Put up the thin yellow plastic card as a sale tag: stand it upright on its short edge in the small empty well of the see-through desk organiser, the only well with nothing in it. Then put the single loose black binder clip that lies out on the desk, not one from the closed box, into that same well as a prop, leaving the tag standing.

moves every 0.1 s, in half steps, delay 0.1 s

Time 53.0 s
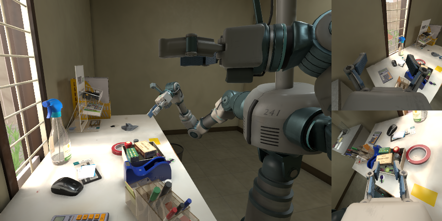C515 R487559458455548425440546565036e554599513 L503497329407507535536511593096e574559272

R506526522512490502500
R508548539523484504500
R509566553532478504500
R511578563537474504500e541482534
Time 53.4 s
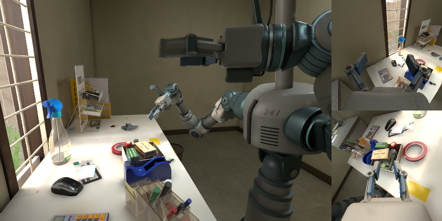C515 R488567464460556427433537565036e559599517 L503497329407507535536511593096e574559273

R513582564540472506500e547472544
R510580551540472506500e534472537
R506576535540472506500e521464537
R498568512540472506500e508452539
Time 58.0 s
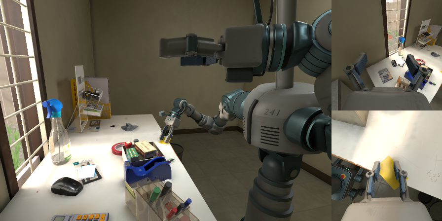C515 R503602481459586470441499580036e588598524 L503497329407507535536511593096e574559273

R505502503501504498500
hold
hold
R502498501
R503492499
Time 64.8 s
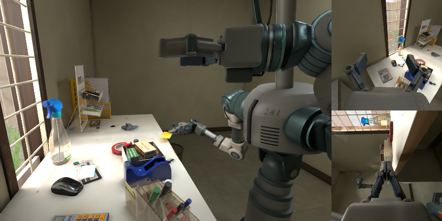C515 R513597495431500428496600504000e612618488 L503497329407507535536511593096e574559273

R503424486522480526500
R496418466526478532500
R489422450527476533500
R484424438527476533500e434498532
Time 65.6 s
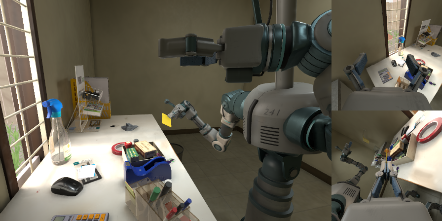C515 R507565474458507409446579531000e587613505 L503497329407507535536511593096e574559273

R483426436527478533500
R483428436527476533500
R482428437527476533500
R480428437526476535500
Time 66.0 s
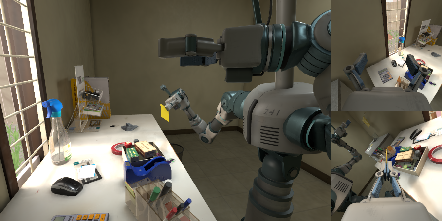C515 R503550460472518406424555534000e567603516 L503497329407507535536511593096e574559273

R482432433526476535500
R483450427526474531500e409420525
R483470420526472528500e412424511
R481494410525468525500e415436492
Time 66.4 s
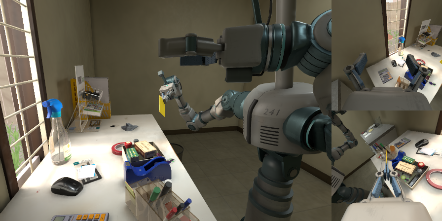C515 R499540445486533407408529525000e547585522 L503497329407507535536511593096e574559273

R481514403524464522500e412452470
R483522399522462522500e407468444
R483524399523464520500e404478422
R484524397525464521500
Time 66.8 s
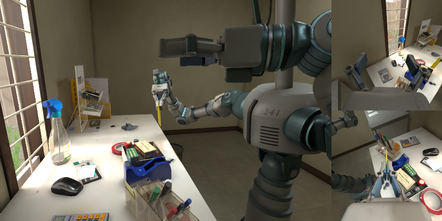C515 R494544424504549413401512501000e528577511 L503497329407508535536511593096e574559273

R484524397525462521500
R482524396525462521500
R482524396524462522500
R484526397526462523500
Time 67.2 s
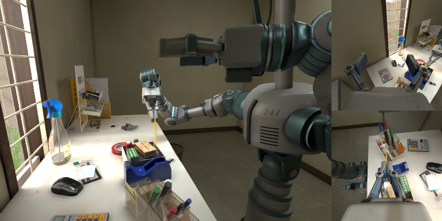C515 R490550402519566427404499473000e511570489 L503497329407508535536511593096e574559273

R484526400525464521500
R487530408523466520500e464452405
R490536419522468519500e475454422
R497544443516474516500
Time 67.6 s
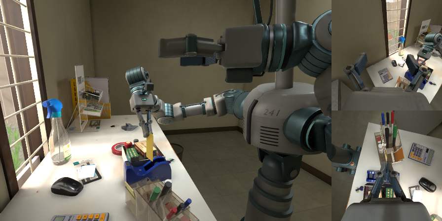C515 R487558383525580446415493449000e503560469 L503497328407507535536511593096e574559273

R504550468512480511500
R506542485507488508500
R506526494504492505500
R505512498
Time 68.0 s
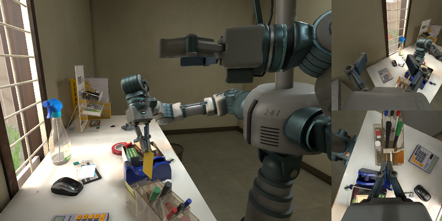C515 R487567378526585455421491439000e502561464 L503497329407507535536511593096e574559273

R504502502502498501500
hold
hold
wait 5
R507500499500502500500
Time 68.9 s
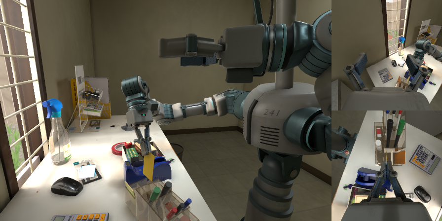C515 R487567378526586456422492438000e502561464 L503497329407507535536511593096e574559273

R512504495
R516514493499502502500
R513526493
R508540498498502499500
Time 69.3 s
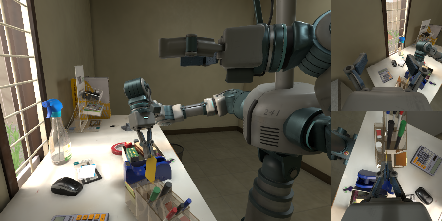C515 R490571376524586455421491440000e503563464 L503497328407507535536511593096e574559273

R504548502
R501550503
R501548503
R502538501
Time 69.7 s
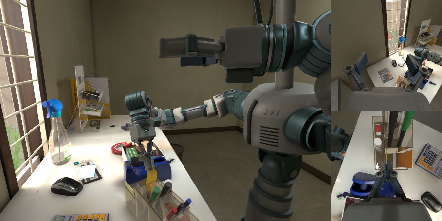C515 R490582376525586455421491440000e505570467 L503497329407507535536511593096e574559273

R501526503
R501514503
R502506501
R502504501
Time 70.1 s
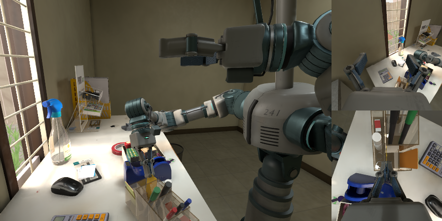C515 R490586376525586455421491440000e506572467 L503497329407507535536511593096e574559273

hold
hold
R501498503
hold
hold
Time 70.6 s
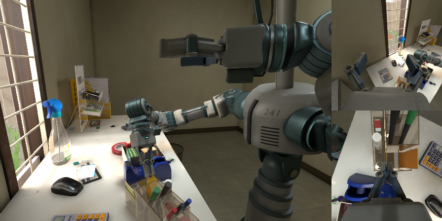C515 R490586376525586455421491440000e506572467 L503497328407507535536511593096e574559273

hold
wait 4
R501496503500500500510
R501496503500500500507
hold
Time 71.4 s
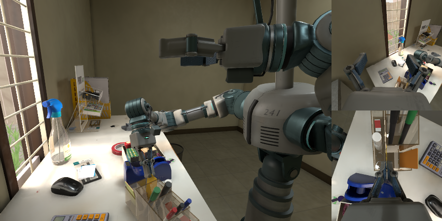C515 R490586376525586455421491440013e506572467 L503497329407507535536511593096e574559273

hold
hold
R504490502
R504480502
R505460503500504500500
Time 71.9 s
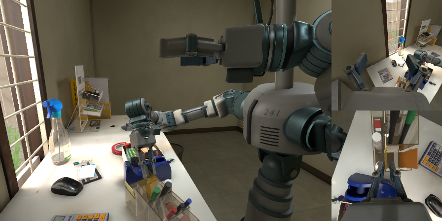C515 R490585376525586455421491440013e506571467 L503497329407507535536511593096e574559273

R505444507501510498500
R503432515502520496500
R496430528501532494517
R482440549502540492500
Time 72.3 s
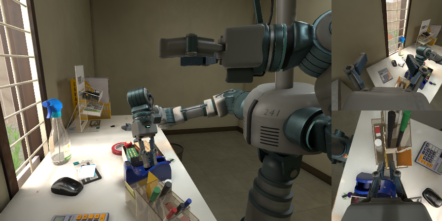C515 R491575377522586454416493446013e504566468 L503497328407507535536511593096e574559273

R469458569503546490500
R458472584503548490500
R452482590503548490500
R451484594503548490500
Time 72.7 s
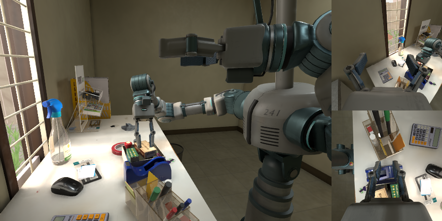C515 R483565393510586449402500481030e506561483 L503497329407507535536511593096e574559273

R451484594503548490500
R453484593503546490500
R453484593503546490500
R451484592503548490500
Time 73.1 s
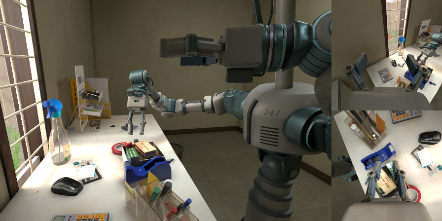C515 R472562413498586450402508517030e511559497 L503497329407507535536511593096e574559273

R451482592503548490500
R451482592505548491500
R451484594505548491500
R453484593505548491500
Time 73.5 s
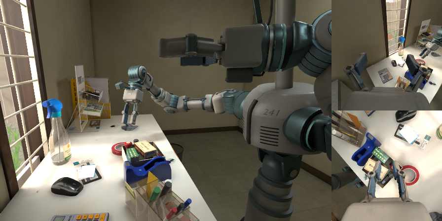C515 R462559430488588454412513547030e514556504 L503497329407507535536511593096e574559273

R453484593503548490500
R451482592502548492500
R451484592504548493500
R457494590505548496500
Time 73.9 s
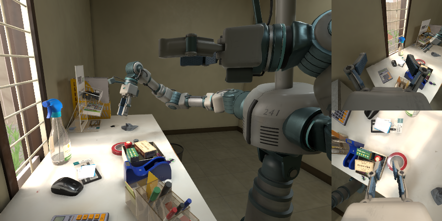C515 R450556453479590462439518577030e518550510 L503497329407507535536511593096e574559273

R459504587505548498500
R462520586507548504500
R465532584510546508500
R470538584510548510500
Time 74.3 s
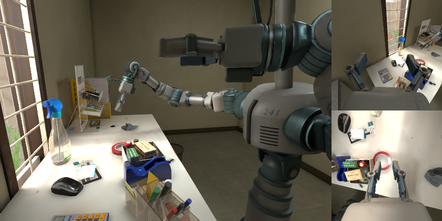C515 R441559472468591476470515594030e522550515 L503497329407507535536511593096e574559273

R471540582511548513500
R471542582511546513500
R471542582509546512500
R471540582509548512500
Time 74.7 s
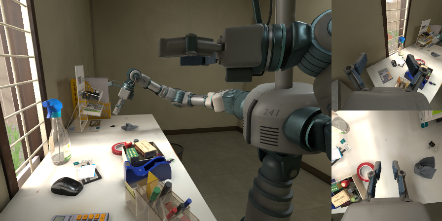C515 R434568491455589496504507600030e527552520 L503497329407508535536511593096e574559273

R472540580509548512500
R472540580509546512500
R471542582510546510500
R472542580510546510500
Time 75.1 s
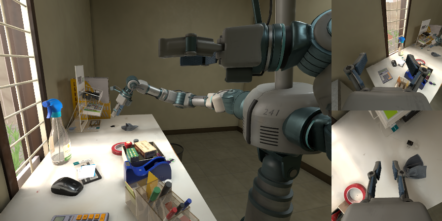C515 R428577509451585518538502592030e528554521 L503497329407508535536511593096e574559273

R473542574510544510500
R473546561509536509500
R474550547507526508500
R478552531506516506500
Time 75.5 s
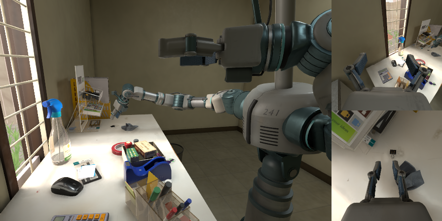C515 R422586523454581536562500579030e525557517 L503497329407508535536511593096e574559273

R483550518503508504500
R488536509502504501500
R492522502502502501500
R496506498
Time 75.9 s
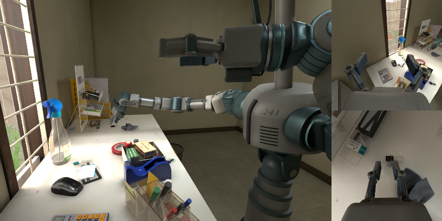C515 R418597529456579541568500573030e522560513 L503497329407508535536511593096e574559273

R501500498
hold
R504496497
R504496497
R504498500
R506502506
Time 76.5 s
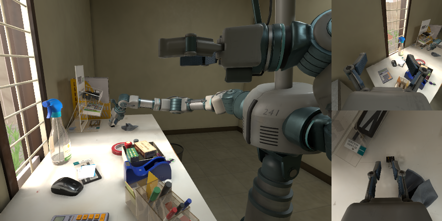C515 R417598530455579542568500573030e522561513 L503497329407508535536511593096e574559273

R508504507502498501500
R506504506
R506504506
R506504506
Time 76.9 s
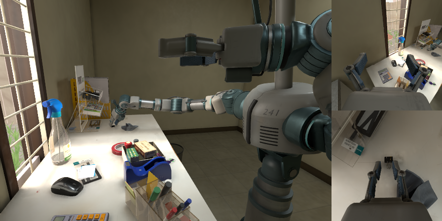C515 R418600531455579542568500574030e523561514 L503497329407508535536511593096e574559273

R505506503
R504506500499498502500
R503506499
R503506499500500500500
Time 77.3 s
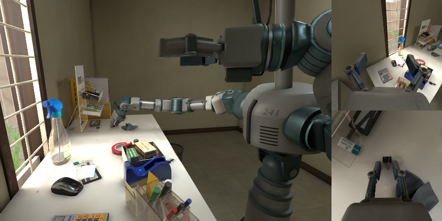C515 R418602532454579542567500574030e524562514 L503497329407508535536511593096e574559273

R503496499500500500500
hold
hold
hold
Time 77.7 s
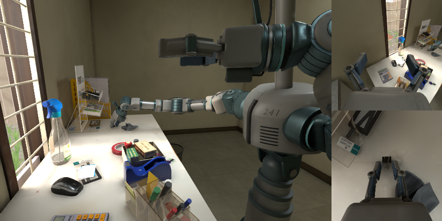C515 R418602532454579541567500574030e524562514 L503497329407508535536511593096e574559273

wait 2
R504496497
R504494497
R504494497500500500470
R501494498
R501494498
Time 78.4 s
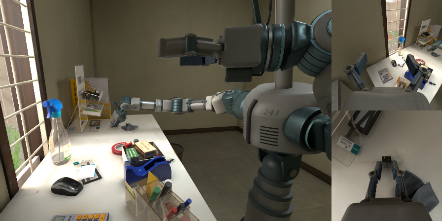C515 R418602532454579541567500574013e524562514 L503497329407508535536511593096e574559273

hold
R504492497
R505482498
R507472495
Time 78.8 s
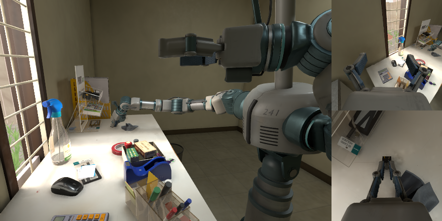C515 R418602532454579541567500574012e524562514 L503497329407508535536511593096e574559273

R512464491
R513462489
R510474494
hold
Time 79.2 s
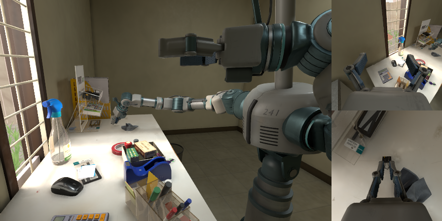C515 R420595530454579541567500574014e525560517 L503497329407507535536511593096e574559273

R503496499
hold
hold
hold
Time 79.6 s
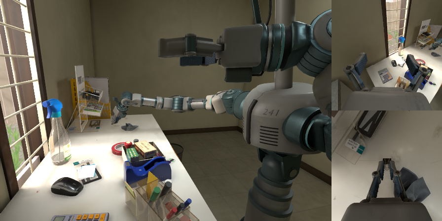C515 R420595530454579541567500574014e525560517 L503497329407508535536511593096e574559273

R502494496
R503494495
hold
hold
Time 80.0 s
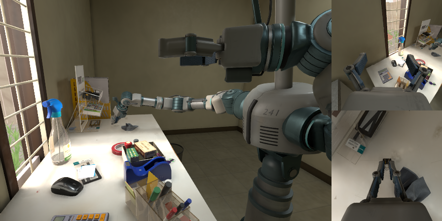C515 R420595530454579541567500574012e525560516 L503497329407508535536511593096e574559273

hold
R510480494504494500500
R518462485511488501500
R523440471520476502500
R525428459527468501500
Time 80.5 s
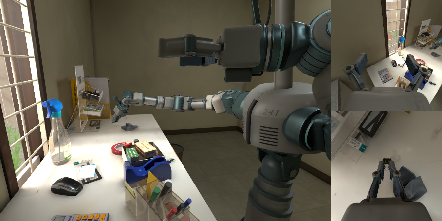C515 R422590528451576543562496578012e528558520 L503497329407508535536511593096e574559273

R521430445530462500500
R515438435531458501500
R511444431533458502500
R510446428533458502500
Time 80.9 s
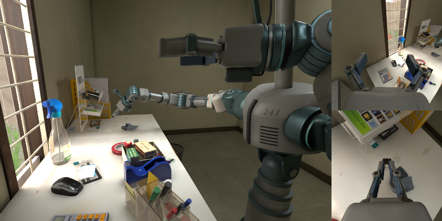C515 R426576516438566542537478590012e532555525 L503497329407507535536511593096e574559273

R510448428534458500500
R509448430533458502500
R509448430533458502500
R510448428533458502500
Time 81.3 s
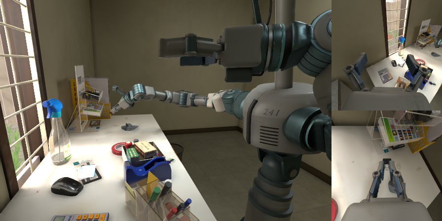C515 R428566500424555536510455589012e533553526 L503497329407508535536511593096e574559273

R510446428533458502500
R510448428531458501500
R510448428531458501500
R512450429533458502500
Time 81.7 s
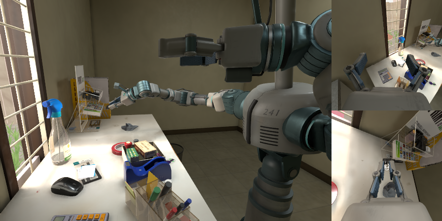C515 R429555485415547523484435574012e532551525 L503497329407507535536511593096e574559273

R517460427531456501500
R524474427530456499500
R532488426530456499500e501488503
R536502426530456496500
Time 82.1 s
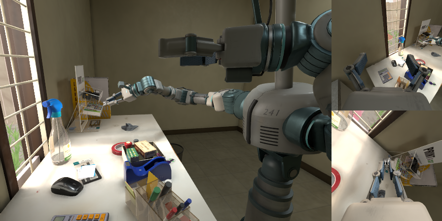C515 R432549471410544508466421552012e531549525 L503497329407507535536511593096e574559273

R540508428528456495500
R542510427529454493500
R542510427531454494500
R542510427530456496500
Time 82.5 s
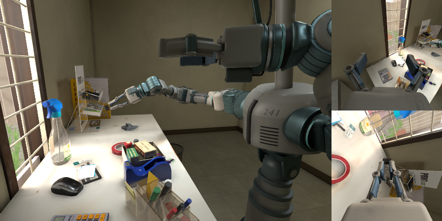C515 R440551456413547488451415519012e532547525 L503497329407508535536511593096e574559273

R543510426528456495500
R542510427529456493500
R544510428531456494500
R544510428531456494500
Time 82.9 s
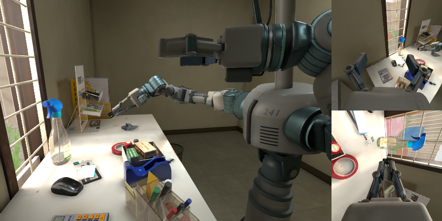C515 R450554438423556470448417479012e527547521 L503497329407507535536511593096e574559273

R542510427529456493500
R542512427529454493500e464488462
R544510428530454496500
R545510431530456496500
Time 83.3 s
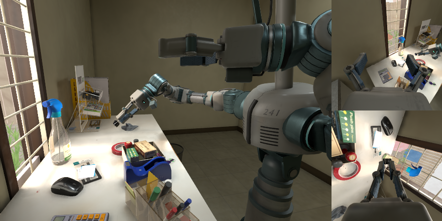C515 R459557422438567460458428445012e520544514 L503497329407508535536511593096e574559273

R543512430529456493500
R543512430529456493500
R543510430530456496500
R543510430530456496500
